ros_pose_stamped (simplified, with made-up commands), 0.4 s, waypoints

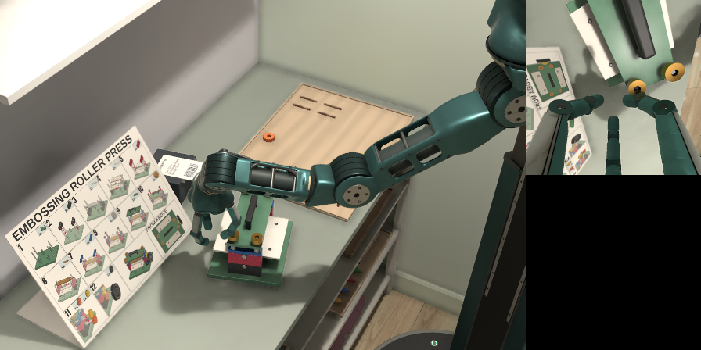R 598 -236 141, 0 0 -100, -3 100 0, 34, tips 0 -25 152, 21 12 151, -22 13 152. Base. Camera 964 875 1303, -30 -70 -65, -92 39 1
pose: {position: {x: 0.5978, y: -0.2364, z: 0.1409}, orientation: {x: 0.013, y: -1.000, z: 0.000, w: 0.002}}
gripper: {position: 0.0337}
thumb: {thumb_x: 0.0000, thumb_y: -0.0253, thumb_z: 0.1521}
index: {index_x: 0.0214, index_y: 0.0124, index_z: 0.1515}
middle: {middle_x: -0.0220, middle_y: 0.0127, middle_z: 0.1523}
base: {forward: 0.0000, left: 0.0000, turn_left: 0.000}

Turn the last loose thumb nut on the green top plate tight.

pose: {position: {x: 0.5653, y: -0.2492, z: 0.1406}, orientation: {x: 0.014, y: -1.000, z: 0.001, w: 0.000}}
gripper: {position: 0.0341}
thumb: {thumb_x: 0.0000, thumb_y: -0.0249, thumb_z: 0.1521}
index: {index_x: 0.0214, index_y: 0.0124, index_z: 0.1525}
middle: {middle_x: -0.0222, middle_y: 0.0126, middle_z: 0.1522}
base: {forward: 0.0000, left: 0.0000, turn_left: -0.001}
